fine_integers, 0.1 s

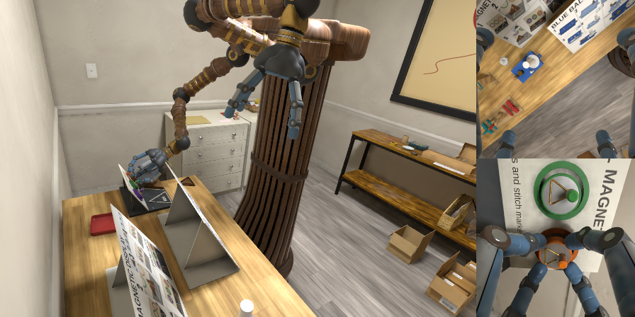R 670 -181 94, 86 -3 -50, 36 -67 65, 41, tips 0 -31 178, 30 0 178, 0 30 178, -31 0 178. L 490 505 582, 21 -1 -98, 0 -100 1, 195, tips 0 110 179, 110 0 179, 0 -110 179, -110 0 179. Base. Camera 930 1009 772, -54 -73 -43, -83 55 10
67050,-18091,9431,22071,9547,12432,4145,0,-3089,17796,3038,-20,17754,-17,3016,17766,-3071,2,17752,49009,50514,58193,31146,-53,3349,19540,0,10976,17882,10986,0,17877,-1,-10985,17878,-10983,0,17879,0,0,0

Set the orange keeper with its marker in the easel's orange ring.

67477,-18122,9020,22088,9537,12438,2676,0,-2253,17444,1838,-94,17246,-6,1764,17239,-1849,18,17226,48996,50510,58190,31134,-55,3347,19540,0,10979,17881,10987,0,17877,-1,-10987,17877,-10987,0,17877,7,-16,-3
